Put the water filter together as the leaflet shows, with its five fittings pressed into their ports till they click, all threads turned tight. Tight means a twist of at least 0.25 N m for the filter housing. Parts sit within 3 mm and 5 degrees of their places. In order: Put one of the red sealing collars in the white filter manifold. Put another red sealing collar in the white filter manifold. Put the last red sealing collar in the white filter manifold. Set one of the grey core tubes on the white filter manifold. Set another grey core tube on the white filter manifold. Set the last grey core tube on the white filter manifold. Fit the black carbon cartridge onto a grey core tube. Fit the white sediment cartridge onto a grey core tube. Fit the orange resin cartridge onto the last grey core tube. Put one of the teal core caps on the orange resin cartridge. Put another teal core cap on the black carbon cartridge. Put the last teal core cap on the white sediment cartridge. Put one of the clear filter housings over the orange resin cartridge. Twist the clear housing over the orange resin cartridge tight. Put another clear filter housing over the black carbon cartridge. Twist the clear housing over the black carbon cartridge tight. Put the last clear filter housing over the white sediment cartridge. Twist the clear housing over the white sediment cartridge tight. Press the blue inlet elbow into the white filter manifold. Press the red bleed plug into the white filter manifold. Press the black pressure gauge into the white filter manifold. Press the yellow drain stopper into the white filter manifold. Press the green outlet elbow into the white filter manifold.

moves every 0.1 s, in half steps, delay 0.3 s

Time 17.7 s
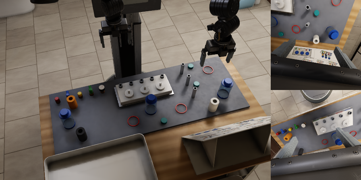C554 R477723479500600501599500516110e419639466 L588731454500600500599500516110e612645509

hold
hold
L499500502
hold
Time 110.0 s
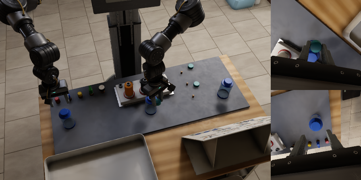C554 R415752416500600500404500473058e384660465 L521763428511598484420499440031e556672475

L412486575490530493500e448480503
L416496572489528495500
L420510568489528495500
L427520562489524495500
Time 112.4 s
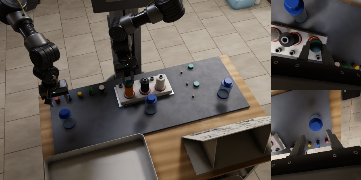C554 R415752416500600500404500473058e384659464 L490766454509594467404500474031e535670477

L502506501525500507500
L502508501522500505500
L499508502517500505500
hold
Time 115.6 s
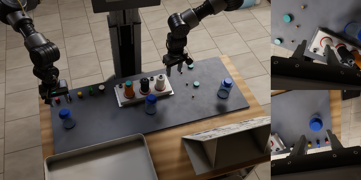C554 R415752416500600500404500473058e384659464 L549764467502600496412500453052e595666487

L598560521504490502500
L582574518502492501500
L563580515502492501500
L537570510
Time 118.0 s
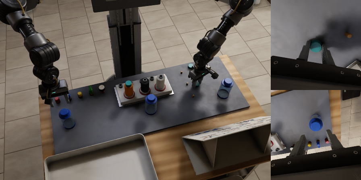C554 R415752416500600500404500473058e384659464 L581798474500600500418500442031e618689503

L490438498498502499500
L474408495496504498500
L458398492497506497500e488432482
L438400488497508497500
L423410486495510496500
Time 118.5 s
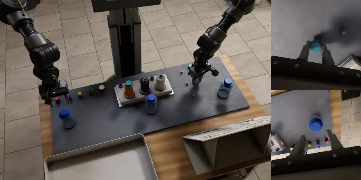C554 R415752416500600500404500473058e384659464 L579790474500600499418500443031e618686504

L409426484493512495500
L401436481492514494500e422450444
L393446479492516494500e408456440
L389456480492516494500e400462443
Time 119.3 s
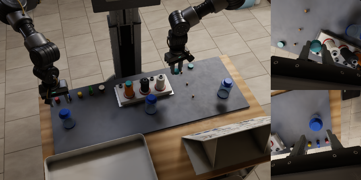C554 R415752416500600500404500473058e384659464 L546762468506599489410500457031e597665488

L385498478488516497500
L397510481490514498500
L425518487492510499500
L453520492496508500500
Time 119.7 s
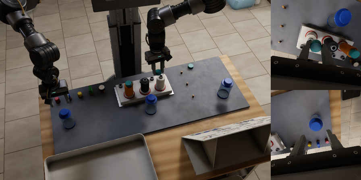C554 R415752416500600500404500473058e384658464 L524759463506598482405500468031e575662479

L480516496
hold
hold
L502498501
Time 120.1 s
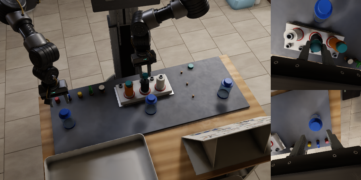C554 R414752416500600500404500473058e384659464 L510762461506597477403500474031e559665476

hold
hold
L500510500
L502520501
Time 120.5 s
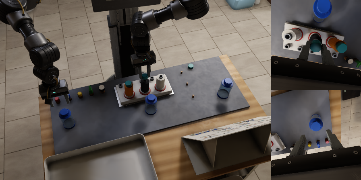C554 R415752416500600500404500473058e384659464 L510762461506597477403500474031e559666476

L500520500
L501510498498500499500
L502504496
L502500495
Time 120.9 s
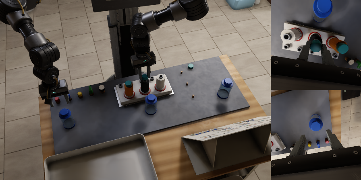C554 R415752416500600500404500473058e384659464 L510765461506597477403500474031e558668476

L502500495
L502500495
L502502496502500501500
L501502498506500501500
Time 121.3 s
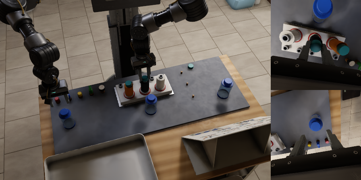C554 R415752416500600500404500473058e384659464 L510766460506597476403500474031e558669476

L500502500514500504500
L499504502519500506500
L499506502523500508500
L500508504524500506500
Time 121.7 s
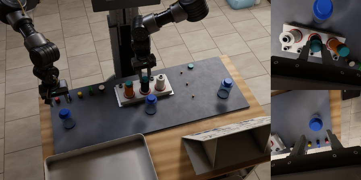C554 R415752416500600500404500473058e384659464 L510766459506598480403500474031e559669476

L501508503522500505500
L499508502517500505500
hold
L499502502504500502500
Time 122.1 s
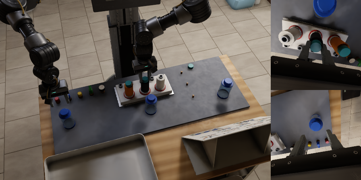C554 R415752416500600500404500473058e384659464 L510767460501600495403500474031e562671476

hold
hold
hold
L500500500500500500514
hold
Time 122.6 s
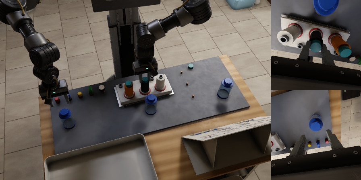C554 R415752416500600500404500473058e384659464 L510768460500600500403500474031e563672476

hold
hold
hold
hold
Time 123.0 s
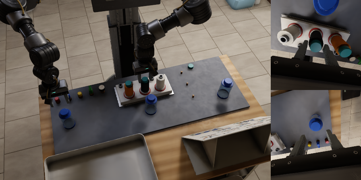C554 R415752416500600500404500473058e384659464 L510768460500600500403500474045e563672476

L500476500
L505454502e505460504
L525446518
L551460538500500500507
L575486553
L588508558
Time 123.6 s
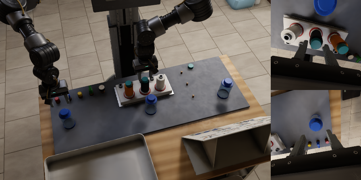C554 R415752416500600500404500473058e384659464 L511762461500600500403500474045e565667477

L594528563
L592534564
L590538564
L587540565e581524535
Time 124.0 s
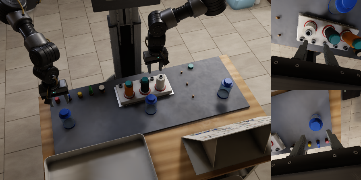C554 R415752416500600500404500473058e384659464 L527762472500600499403499474047e581667481

L588542563
L588544563
L588546563
L585546559
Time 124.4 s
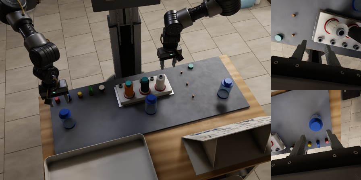C554 R415752416500600500404500473058e384658464 L542768482500600499403500474052e594671486

L585548559
L585550561
L580548557
L573546552e562530573
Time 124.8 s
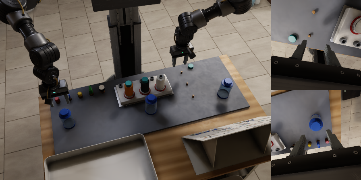C554 R415752416500600500404500473058e384658464 L561778495500600500403500474052e614680500

L556538538
L535528524
L516512509
hold
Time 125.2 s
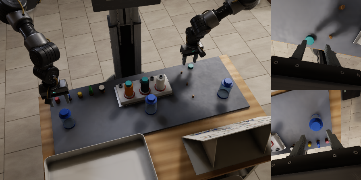C554 R415752417500600500404500473058e384658464 L574787505500600500403500474052e625685511

hold
hold
hold
L497522501
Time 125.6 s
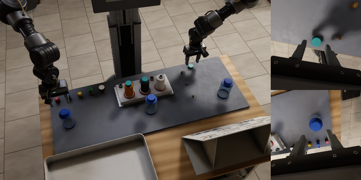C554 R415752416500600500404500473058e384659464 L577789507500600500403500474052e629687516

L497544501
L497548501
L498534499
L500518500500500500500
hold
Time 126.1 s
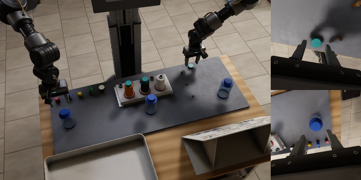C554 R415752416500600500404500473058e384659464 L577794507500600500403500474052e628692516

L500500500
L500498500500500500460
L500498500500500500460
L500500500500500500460
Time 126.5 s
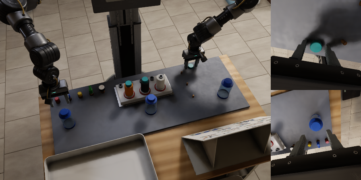C554 R415752416500600500404500473058e384659464 L577798507500600500403500474052e627694516

L500500500500500500465
hold
hold
hold
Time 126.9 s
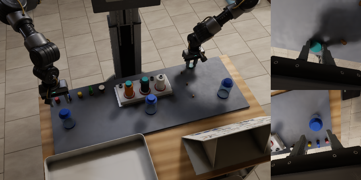C554 R415752416500600500404500473058e384659464 L577798507500600500403500474031e627694516

hold
L487478490498500499500
L474456480496500498500
L455438463495500498500
L443434451493500497500e447452431
L432432442490500498500e434446421
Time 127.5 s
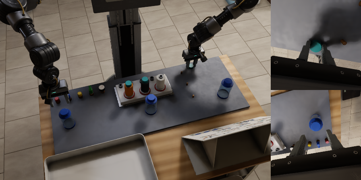C554 R415752416500600500404500473058e384659464 L576797506500600500403500474031e627693515

L429436438490500498500
L430440441491500496500
L428438436490500498500
L427444437488500497500
